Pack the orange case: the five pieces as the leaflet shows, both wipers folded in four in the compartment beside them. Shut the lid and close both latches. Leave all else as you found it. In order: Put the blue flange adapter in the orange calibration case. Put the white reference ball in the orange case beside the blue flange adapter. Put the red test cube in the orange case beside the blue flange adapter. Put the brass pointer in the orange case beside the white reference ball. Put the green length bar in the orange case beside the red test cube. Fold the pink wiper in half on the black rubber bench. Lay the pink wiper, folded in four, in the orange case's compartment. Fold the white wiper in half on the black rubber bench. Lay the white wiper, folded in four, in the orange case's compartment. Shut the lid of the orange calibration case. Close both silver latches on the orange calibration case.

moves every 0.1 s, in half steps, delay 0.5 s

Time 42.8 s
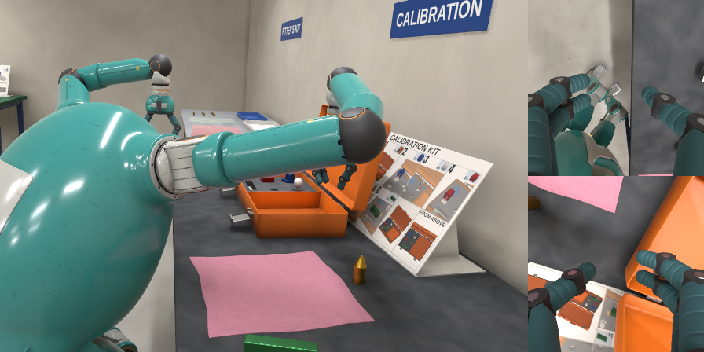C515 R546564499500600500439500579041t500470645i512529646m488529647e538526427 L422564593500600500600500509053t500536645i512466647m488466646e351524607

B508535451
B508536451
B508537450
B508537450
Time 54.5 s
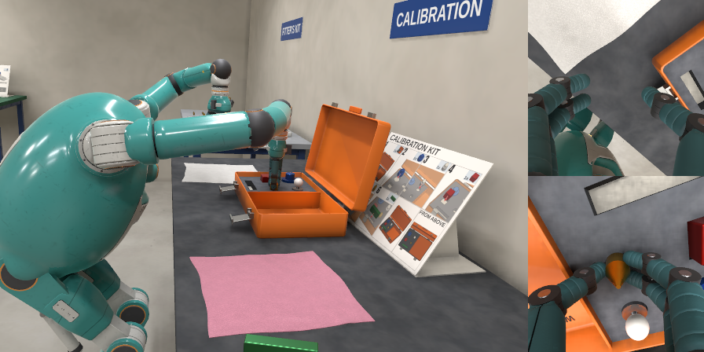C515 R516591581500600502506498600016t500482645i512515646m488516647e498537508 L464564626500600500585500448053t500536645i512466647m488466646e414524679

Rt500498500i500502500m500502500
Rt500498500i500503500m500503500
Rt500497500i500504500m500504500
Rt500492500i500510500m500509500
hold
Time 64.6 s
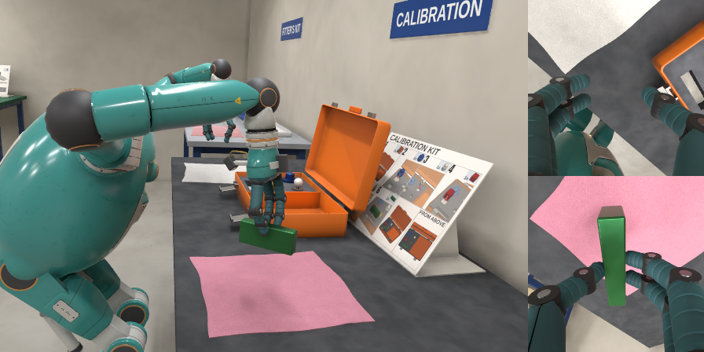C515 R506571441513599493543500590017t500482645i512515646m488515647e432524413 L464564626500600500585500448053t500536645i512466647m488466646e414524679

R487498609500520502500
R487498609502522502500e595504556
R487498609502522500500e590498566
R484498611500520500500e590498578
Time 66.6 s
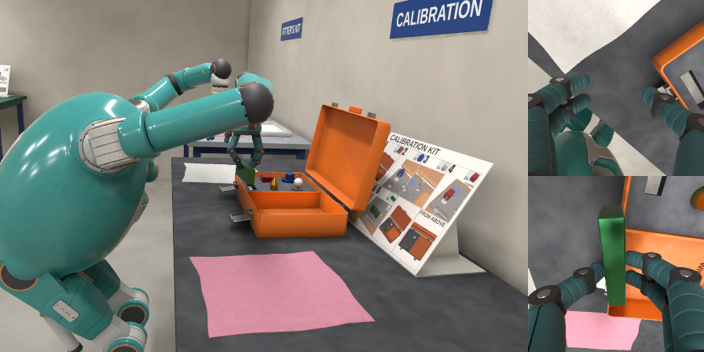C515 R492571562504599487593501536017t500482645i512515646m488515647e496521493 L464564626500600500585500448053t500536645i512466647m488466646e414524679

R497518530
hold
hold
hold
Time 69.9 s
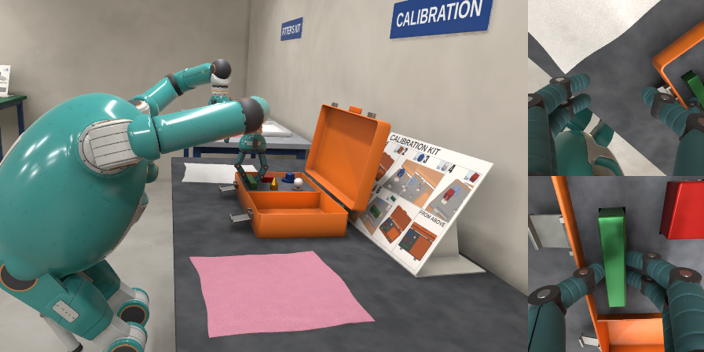C515 R497590591503599487598500521017t500482645i512515646m488515647e492532524 L464564626500600500585500448053t500536645i512466647m488466646e414525679

Rt500497500i500503500m500503500
Rt500496500i500504500m500504500
Rt500494500i500507500m500508500
Rt500496500
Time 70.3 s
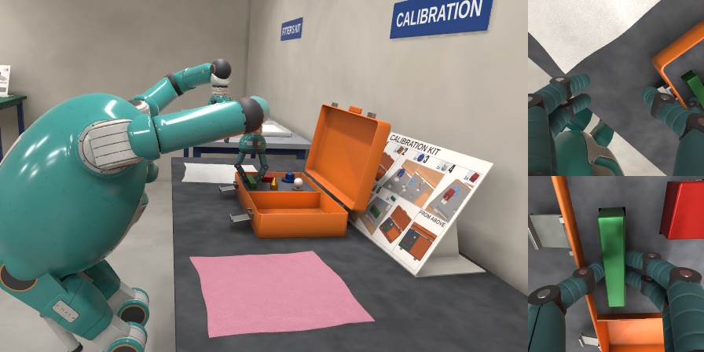C515 R497590590503599487598500521019t500480646i512516647m488516647e491532524 L464564626500600500585500448053t500536645i512466647m488466646e414525679

Rt500498500
Rm500502500
R500498500
R502492500
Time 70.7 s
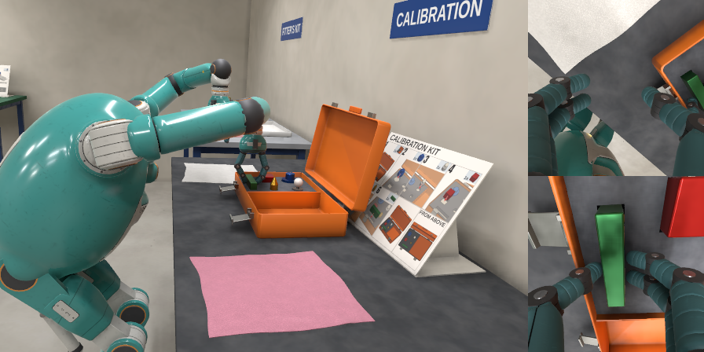C515 R497590590503599486598500520025t500477646i512519647m488519647e492532524 L464564626500600500585500448053t500536645i512466647m488466646e414525679

R504486500
R504490500
hold
hold
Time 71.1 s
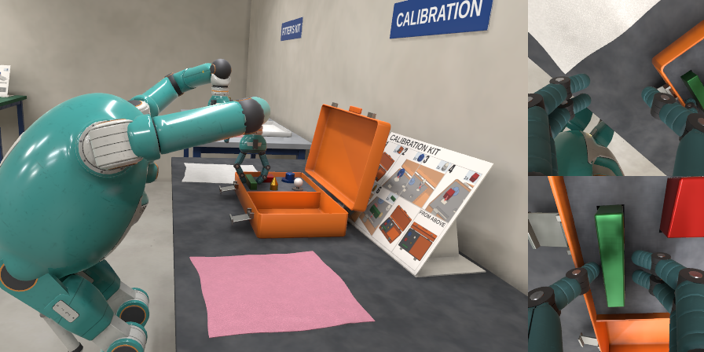C515 R497590590503599486598500520033t500474646i512524647m488525647e492532524 L464564626500600500585500448053t500536645i512466647m488466646e414525679

R500474500
R500450502
R500440500
R498444500e489468505
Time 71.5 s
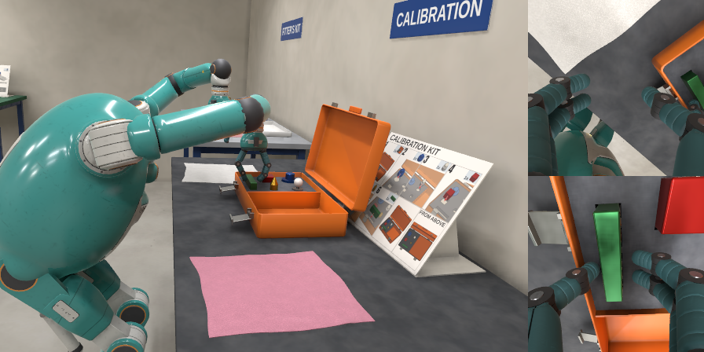C515 R498588590502599486598500520033t500474646i512524647m488525647e491531524 L464564626500600500585500448053t500536645i512466647m488466646e414525679

R500444500e488466503
R500448500e487470505
R500468500
hold
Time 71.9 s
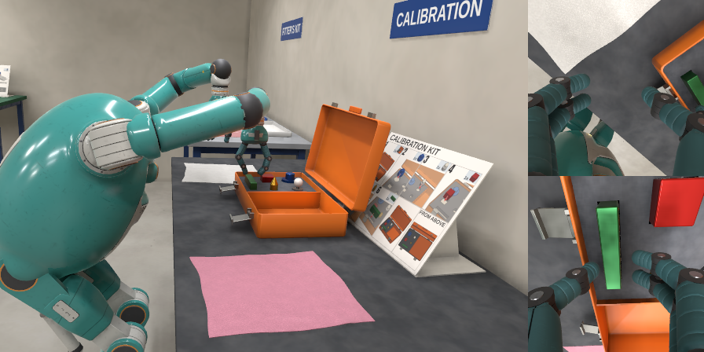C515 R498580590503599486598500521033t500474646i512524647m488525647e490527524 L464564626500600500585500448053t500536645i512466647m488466646e414525679

hold
hold
B500499499
R500500500 B500496498
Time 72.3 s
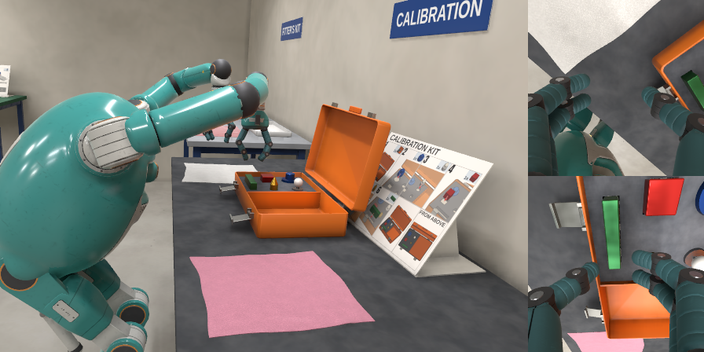C515 R498570590503599487598500520033t500474646i512524647m488525647e488522525 L464565626500600500585500448053t500536645i512466647m488466646e414524679

B501493495
B501489492
B501485489
B502481487
B502478485
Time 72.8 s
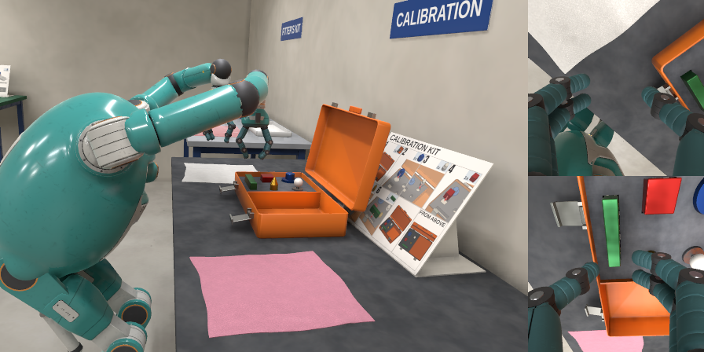C515 R498569590503599486598500520033t500474646i512524647m488525647e488521525 L464564625500600500585500448053t500536645i512466647m488466646e414524679

B502475482
B503472480
B503470478
B503467477
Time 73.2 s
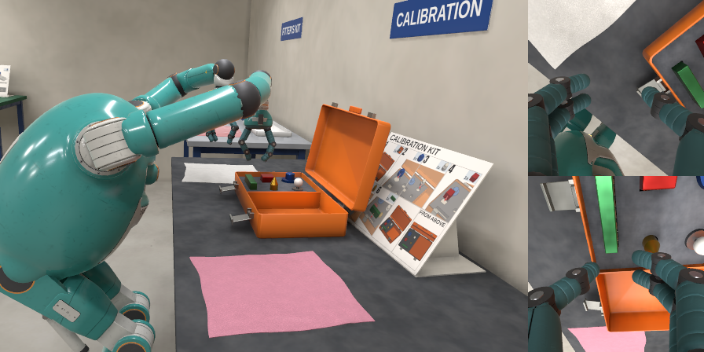C515 R501569580502599486599500517033t500474646i512524647m488525647e489521515 L469564616500600500584500445053t500536645i512466647m488466646e420524671

B503466476
B503465475
B502463473
B502462473
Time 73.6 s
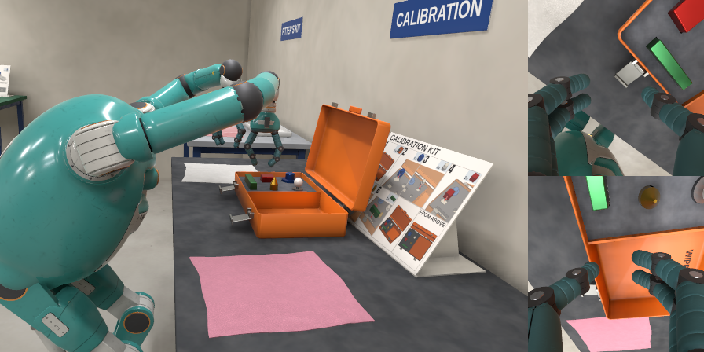C515 R506569564501599486599500512033t500474646i512524647m488525647e490521502 L476564602500600500581500441053t500536645i512466647m488466646e428524661

B503462473
B503462473
B503463473
B503463473
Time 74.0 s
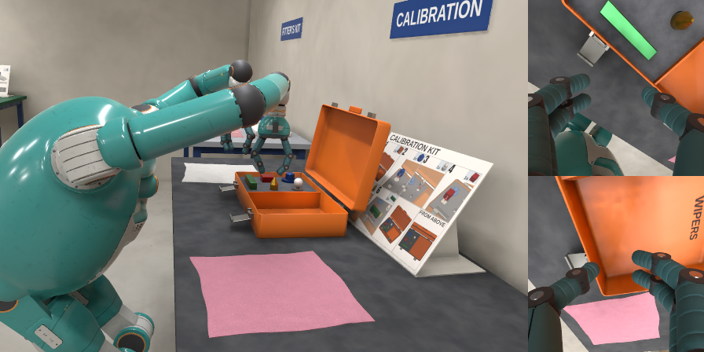C515 R512570536500599486600500503033t500474646i512524647m488525647e491521474 L485564577500600500575500434053t500536645i512466647m488466646e445524638

B503464474
B503466476
B503468477
B503471479
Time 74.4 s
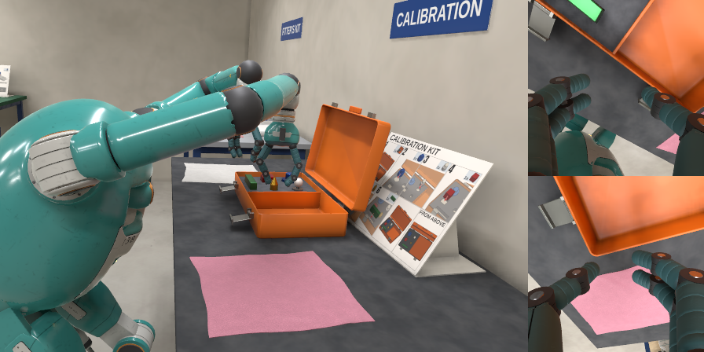C515 R516570513499599486600500496033t500474646i512524647m488525647e490521455 L491564555500600500570500429053t500536645i512466647m488466646e454524622

B502473481
B502476483
B502478484
B502482487
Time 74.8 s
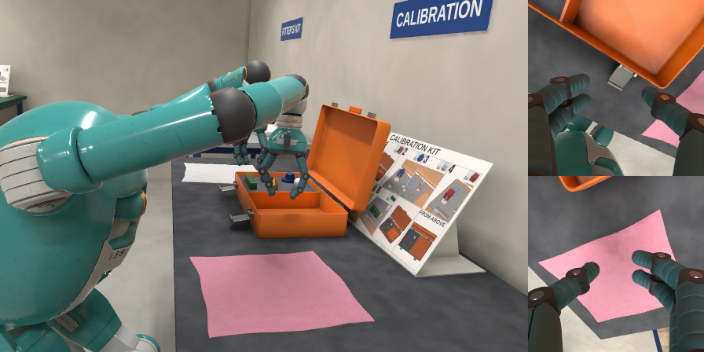C515 R517569484498599486599500487033t500474646i512524647m488525647e486521426 L497564529500600500564500423053t500536645i512466647m488466646e467524596

B501486490
B501490493
B501493495
hold
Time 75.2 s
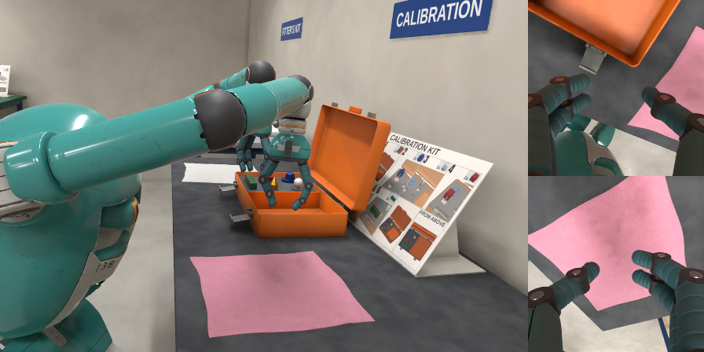C515 R517569467497599487598500482033t500474646i512524647m488525647e483521410 L499564512500600500559500420053t500536645i512466647m488466646e473524581

hold
hold
hold
hold
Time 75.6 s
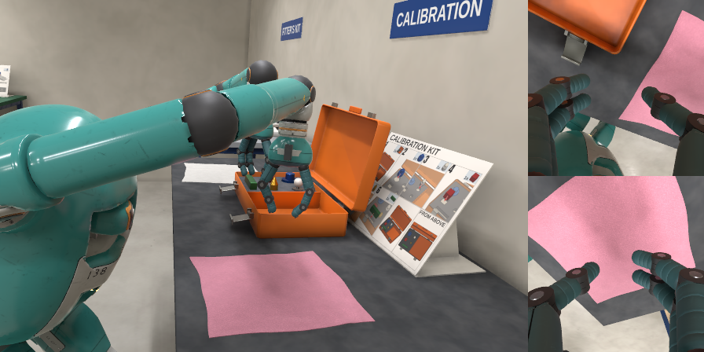C515 R516569459497599487598500480033t500474646i512524647m488525647e481521404 L500564505500600500558500418053t500536645i512466647m488466646e475524575

R487504491502480500500t500498500i500502500m500502500 L516506482500504500500
R475508485502458500500t500497500i500504500m500503500 L532512463500508500500
R472508479504452500500t500495500i500506500m500505500 L539514454500508500500
R472508479504452500500t500497500i500503500m500503500 L537512456500508500500
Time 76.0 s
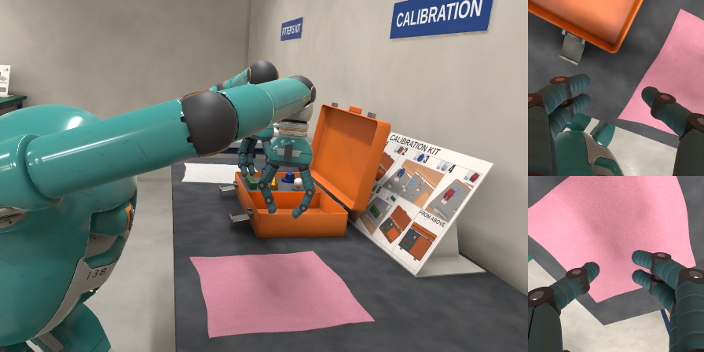C515 R517569459497599487598500480033t500474646i512524647m488525647e481521403 L500564505500600500557500418053t500536645i512466647m488466646e475524574

R472508481504452500500t500495500i500505500m500505500 L537512458500508500500
R472508483504452500500t500497500i500503500e498502462 L537514458500508500500
R472508481504452500500t500495500i500505500m500505500 L537514458500508500500
R472508481504452502500t500497500i500503500 L537512458500508498500
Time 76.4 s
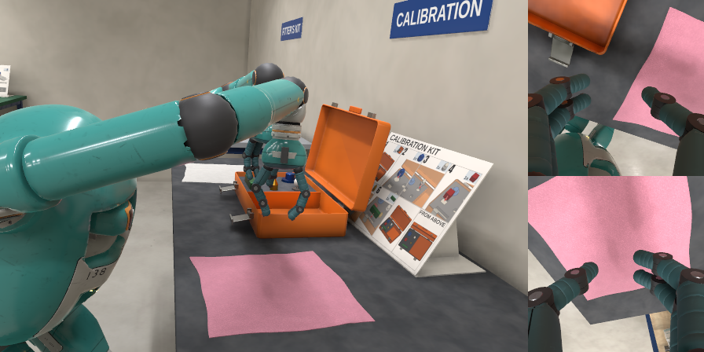C515 R512571456500599488600500504039t500471646i512527647m488527647e481522396 L505566498500600500554500416053t500536645i512466647m488466646e482525568

R472508481502452502500t500497500i500503500 L537512458500508498500
R472508481502452502500 L537514458500508500500
R474508481502452502500m500501500 L536514460500508500500
R474508481504452502500 L537514458498510500500e525504456
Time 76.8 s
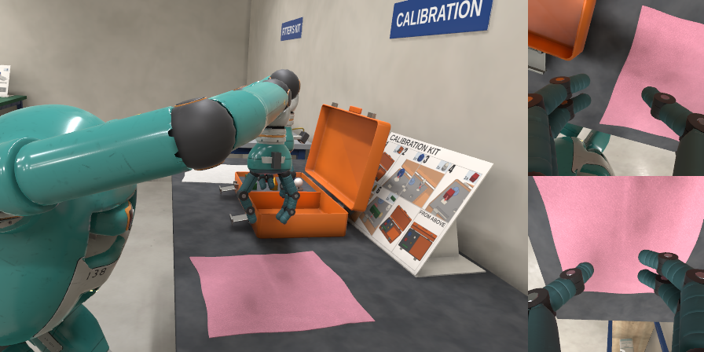C515 R506573452504600491592499540048t500467646i512532647m488532647e481523387 L513569489500600500548500412053t500536645i512466647m488466646e491527559

R472508481504452504500 L535512457498510500500e523504456
R472508481502452504500 L537512458500508498500e523506452
R474508481502452502500e493508473 L537512458500508498500e521504454
R474508481502454502500e493508473 L537512458500508500500
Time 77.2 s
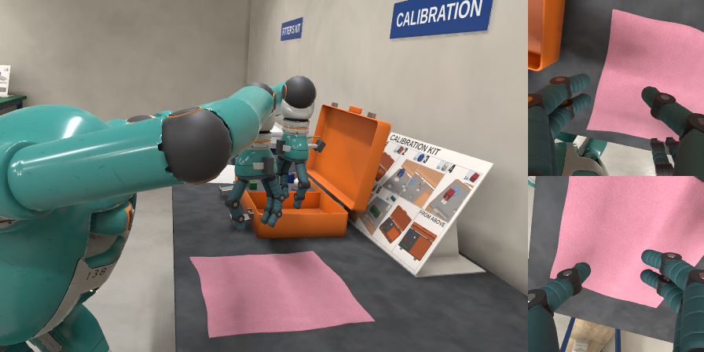C515 R501574448505600494574500567053t500464646i512534647m488534647e481525381 L520571481500600500544501410053t500536645i512466647m488466646e496528552

R472508481502452504500e494512477 L537512458500508500500
R472508481500452504500 L537514458500508500500
R474506481500452504500 L537512458498508498500
R474508483500452504500 L535516457498508500500
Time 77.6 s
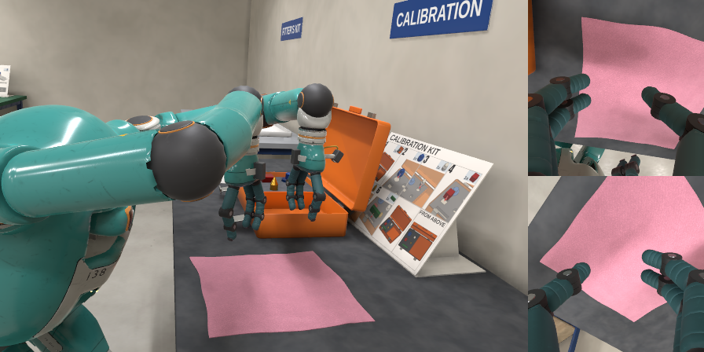C515 R495576444505600498545500589053t500464646i512534647m488534647e480528374 L528574471500600500537501407053t500536645i512466647m488466646e502530542

R474508483500454504500 L534514459500508500500
R476508483500456504500 L532512461500508500500
R485504488500472502500 L521506476
L507502493500502498500
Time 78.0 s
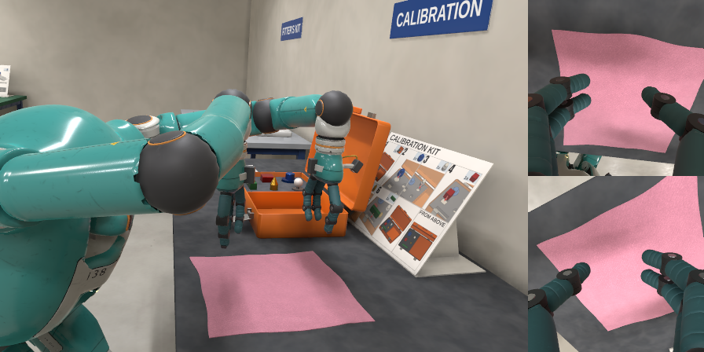C515 R488578440502600500505500600053t500464646i512534647m488534647e478532367 L538577460500600500530500405053t500536645i512466647m488466646e507532528

hold
R500500502
hold
hold
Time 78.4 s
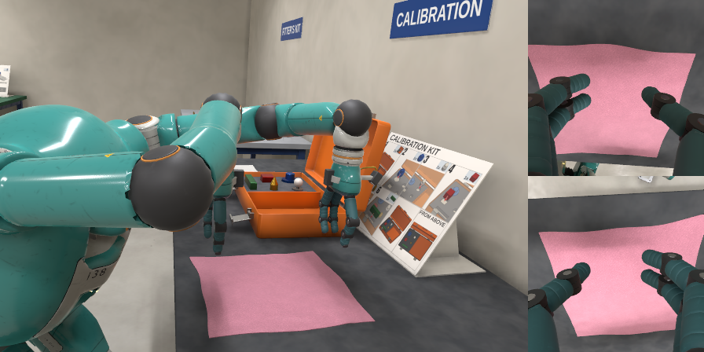C515 R483579436500600500475500597053t500464646i512534647m488534647e477535364 L544579452499600500525500403053t500536645i512466647m488466646e508534518

R502532502502500500500 L504532502
R504566502 L506566505
R506578503502500500500e503542492 L508580505502498500500
R506574505502500500500e502538496 L506576505502498500500
R502564504 L504564502
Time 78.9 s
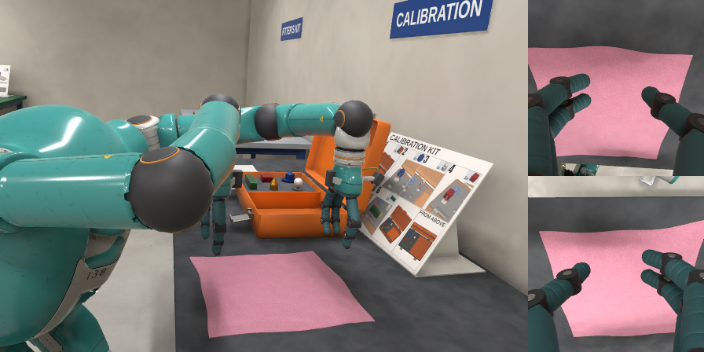C515 R483579437500600500475500597053t500464646i512534647m488534647e477535364 L544579453500600500525500403053t500536645i512466647m488466646e508534518

R502554502 L502554502
R502544500 L502542502
R500534500502500500500 L500534502
R498520500 L500520500
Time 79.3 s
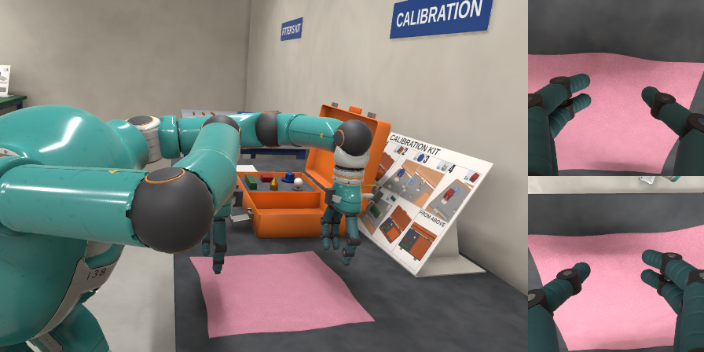C515 R484591437500600501475499597053t500464646i512534647m488534647e478541363 L545591453500600501526501403053t500536645i512466647m488466646e509539519

hold
hold
Rt500504500i500496500m500495500 L500508500502500502500t500496500i500504500m500504500
Rt500505500i500495500m500494500 Lt500495500i500505500m500505500
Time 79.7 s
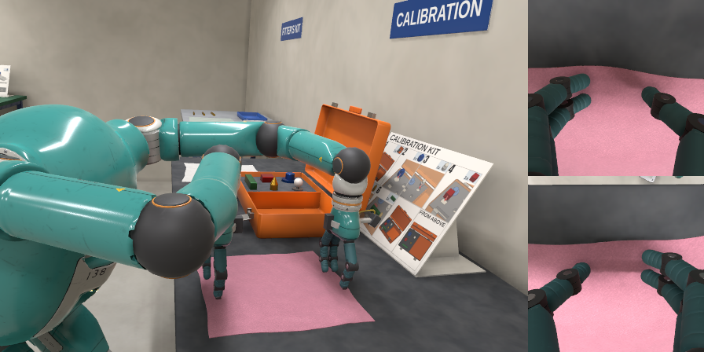C515 R484604438499600501475498597053t500464646i512534647m488534647e478549363 L546604454500600501526501403053t500536645i512466647m488466646e510546519

Ri500495500
R500508500t500505500i500495500m500494500 Lt500495500m500505500
Rt500501500i500495500m500494500 Lt500499500i500505500m500505500
Rt500499500i500495500m500494500 Lm500505500
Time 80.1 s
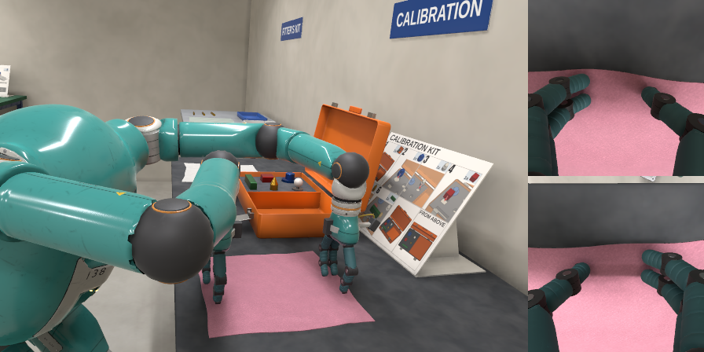C515 R484605438500600501475499597053t500464645i512534647m488534647e478549363 L546605454500600501526501403053t500535645i512465646m488466646e510546519

Rt500501500i500495500m500494499 Lm500505500
Rt500501500i500495500m500493499 Lt500499500i500505500m500505500
Rt500501500i500495500m500493499 Lt500499500m500505500
Ri500494500m500495500 Li500501500m500505500
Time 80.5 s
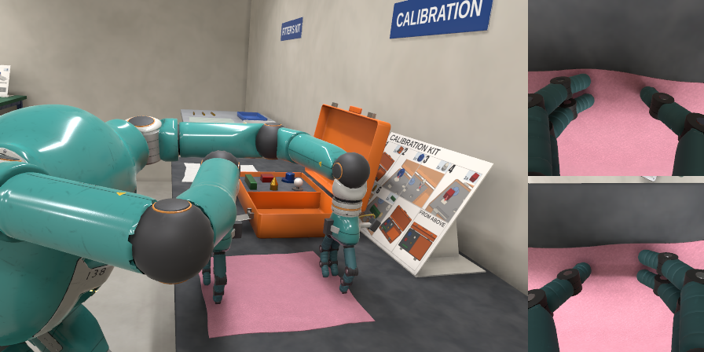C515 R484605437500600501475499597048t500465645i512530647m488529647e478549363 L546604453500600501526501403049t500534645i512466646m488470647e510546519

Rm500495500 Lm500505500
Rt500500501i500498499m500495500 Lm500505500
Rm500495500 Lt500499500m500506500
Rm500495500 Lt500494499i500504499m500505498
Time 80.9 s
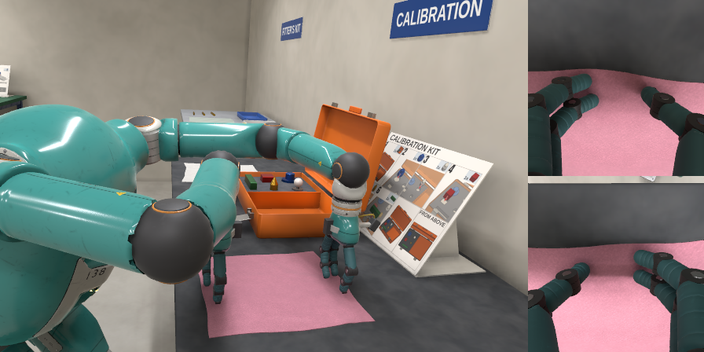C515 R484605438500600501475499597044t500464645i512526647m488525647e478549363 L546604454500600502526501403047t500535646i512468647m488475647e510546519

Rm500495500 Lt500480495i500514497m500515495
Rt500499500m500495500 Lt500468489i500524493m500524490
Rm500495500 Lt500466486i500525492m500524489
Rm500495500 L500504502500500500500t500475489i500522493m500520492
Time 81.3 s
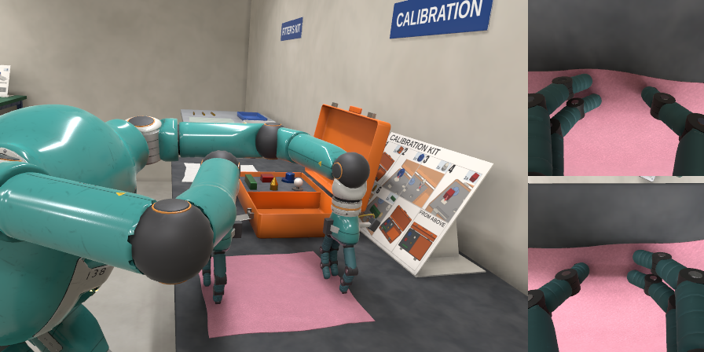C515 R484605438500600502475498597041t500463645i512525647m488518647e478550363 L546604454500600502526502403046t500536646i512468647m488477647e510546519

Rm500494500 Lt500486495i500515496m500515496
hold
Rt500507499i500496499m500495497 Lt500485494i500510497m500517494
Rt500521495i500486496m500485493 Lt500483492i500511496m500518492
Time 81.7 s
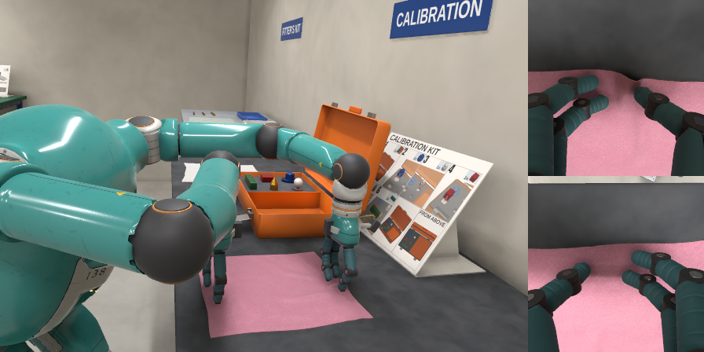C515 R484605438500600501475499597037t500464645i512524646m488512647e478549363 L546605454500600502526502403009t500514640i512483643m488494641e510546519

Rt500533490i500477492m500477488 Lt500482491i500512495m500519491
Rt500534487i500477491m500479488 Lt500482490m500520490
Rt500525490i500481493m500483492 Lt500481489i500513494
Rt500492507i500507507m500508508 Lm500521490
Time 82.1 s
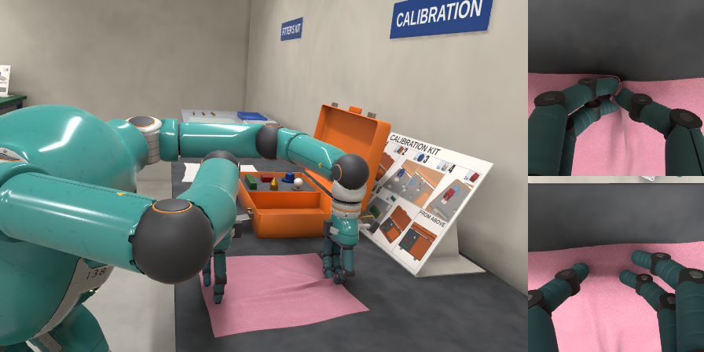C515 R484605438500600502474498597037t500463645i512524646m488510647e478549363 L546605454500600502526502403000t500508639i512495641m488498642e510546519

Rt500491508i500510509
Rt500493506i500508507m500506505 Lt500480489i500513493m500521489
Rt500498503i500501503 Li500514493
Rt500501502i500498502 Lt500479488
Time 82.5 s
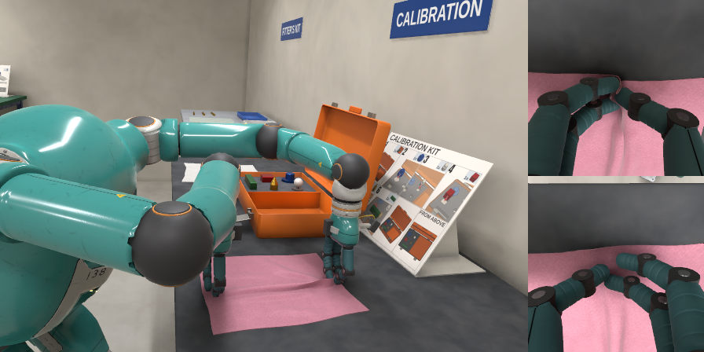C515 R484606438500600502475498597000t500490638i512502639m488494639e478550363 L546605454500600502526502403000t500507640i512495642m488498643e510546519

Rt500502501i500498501 Lm500521488
Rt500503501i500496501m500501501 Lm500522488
Rt500504500i500495500
Rt500505500i500501500
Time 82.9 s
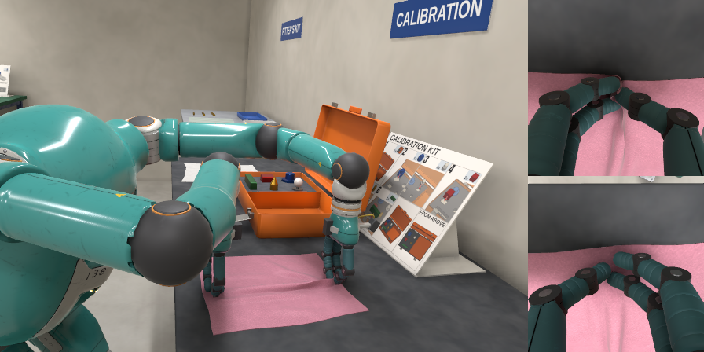C515 R484605438500600502475498597000t500486644i512506645m488498645e478550362 L546605454500600502526502403000t500508641i512496642m488499644e510546519

Rt500505500i500501500
Rt500505500 Li500514492
Rt500505500
Rt500506500
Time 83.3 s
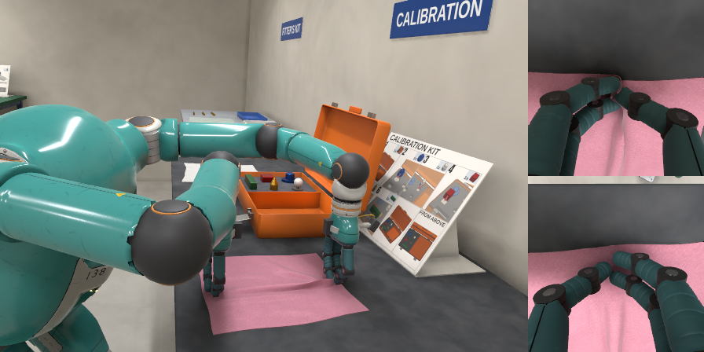C515 R484605438500600502475498597000t500487645i512505647m488500646e478550363 L546605454500600502526502403000t500508641i512496643m488499644e510546519

hold
Rt500506499i500498499m500498499
Rt500515492i500487494m500488494
Rt500526483i500479489m500479488
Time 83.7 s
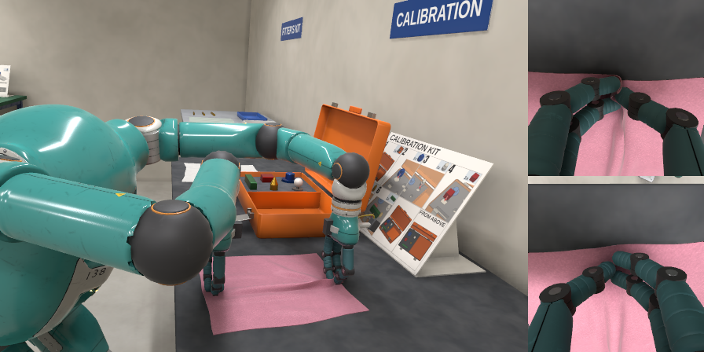C515 R484605438500600502475498597000t500492646i512505647m488501647e478550362 L546605454500600502526502403000t500508641i512496643m488499644e510546519

Rt500532477i500475486m500474484
hold
Rt500528480
Rt500523483i500482489m500481488
Rt500519486m500485490
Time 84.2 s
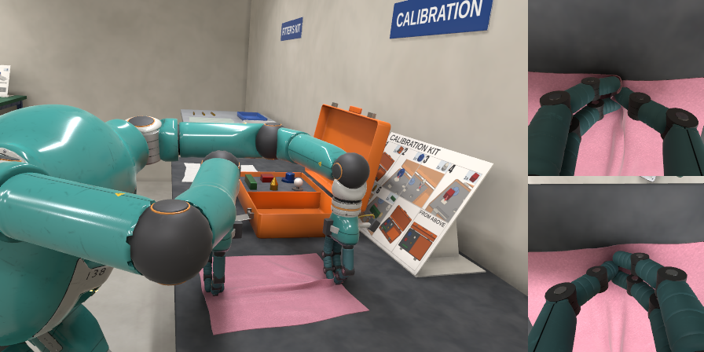C515 R484605437500600502475498597000t500495645i512502646m488500646e478550362 L546605454500600502526502403000t500508641i512496643m488499644e510546519

R500498500t500518487i500486491m500487491
R500492500498500500500t500507493i500496496m500497496
R502486502t500498501i500502501m500504501
R500486504498500500500t500483506i500518504m500519504
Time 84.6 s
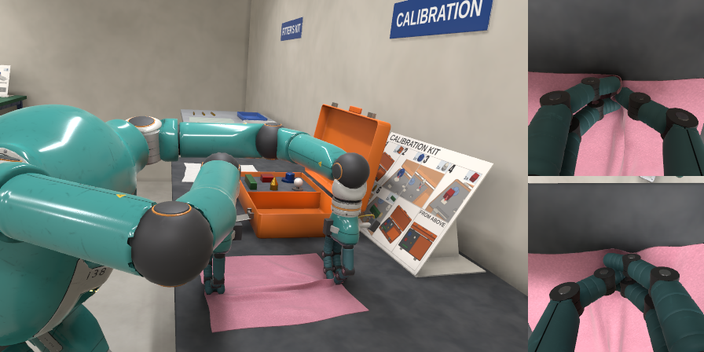C515 R484606438500600502475498597000t500505640i512494642m488491642e478550362 L546605454500600502526502403000t500508641i512496643m488499644e510546519

R499486506t500471508i500520503m500527504
R499488510t500469507i500526503m500531504
R497492510m500529505
R497496506t500472507i500525505m500525505
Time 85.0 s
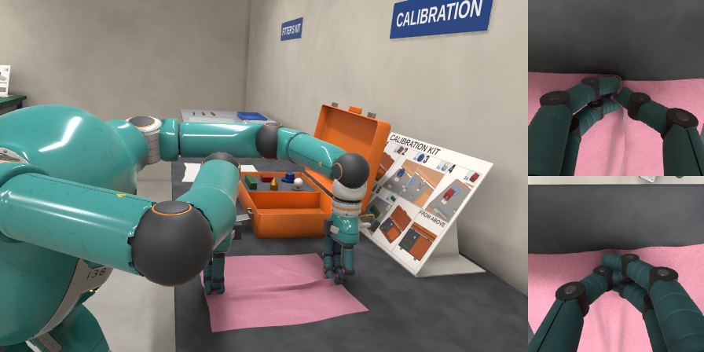C515 R484605438500600501475499597000t500507639i512494642m488491642e478550363 L546605454500600502526502403000t500508641i512496643m488499644e510546519

Rt500487500i500514502m500511501
Ri500507501
hold
hold
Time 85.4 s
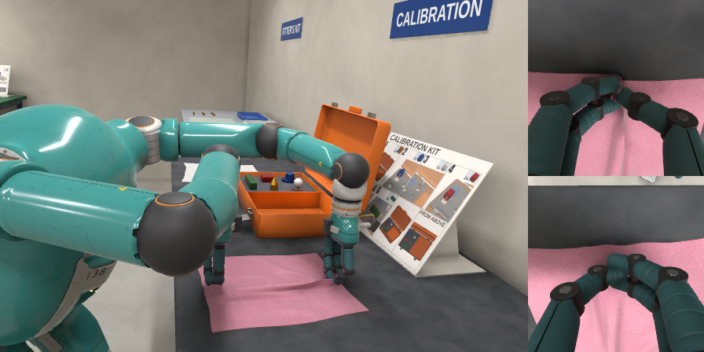C515 R484602439500600501475499597003t500491643i512509644m488511644e479547365 L546605454500600502526502403000t500508641i512496643m488499644e510546519

hold
R502518498
R502532500
R500524500
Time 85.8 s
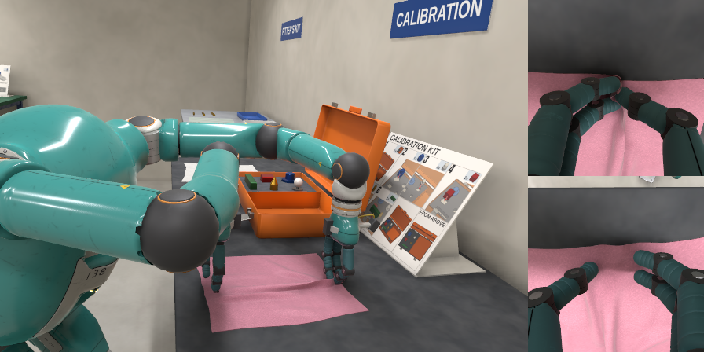C515 R483601440500600501475499597038t500472646i512527647m488527646e479547365 L546605454500600502526502403000t500508641i512496643m488499644e510546519

R500508500
hold
hold
Ri500501500
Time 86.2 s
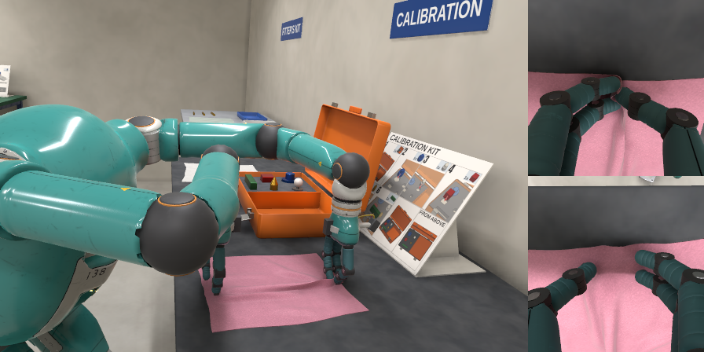C515 R483604440500600501475499597040t500471645i512527647m488528646e479548365 L546605454500600502526502403000t500508641i512496643m488499644e510546519

R500510500t500504500i500496500m500496500
hold
Rm500495500
Rt500499500i500495500m500495500
Rm500495500
Rm500495500
Ri500494500m500495500
Rm500495500
Rt500500501i500494500m500494500
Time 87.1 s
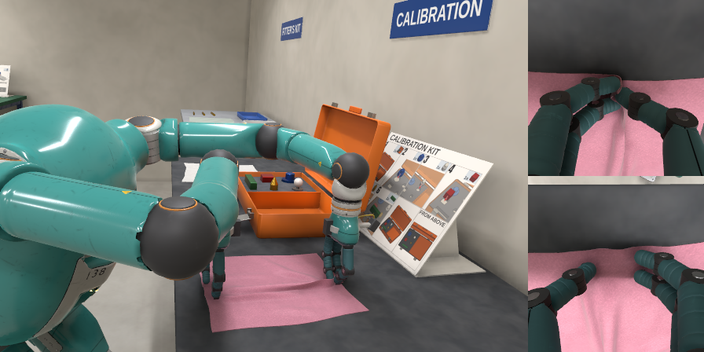C515 R483605440500600500475500597038t500471645i512527647m488525647e480550366 L546605454500600502526502403000t500508641i512496643m488499644e510546519

Ri500499499
Rt500501500i500498499m500498499
Rt500514496i500488496m500488496
Rt500527491i500480493m500478492
Rt500534486i500474490m500472489
Rt500529487i500480491m500477490
Rt500517492i500485494m500484494
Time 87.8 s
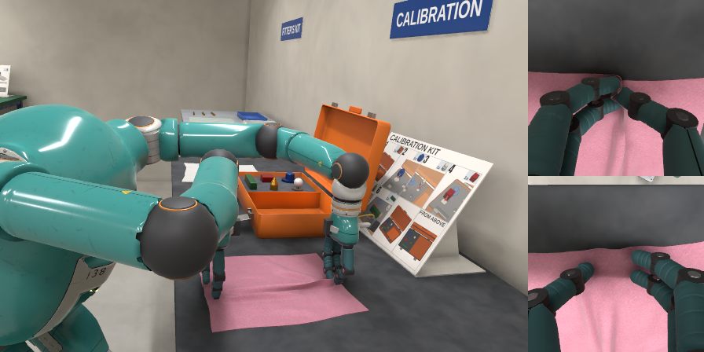C515 R483605440500600501475499597038t500468646i512523647m488523647e480550366 L546605454500600501526501403000t500508641i512496643m488499644e510546519

Rt500516493i500485495
Rm500484494
Rt500518491i500484493m500483492
Rt500519490i500483492m500483492
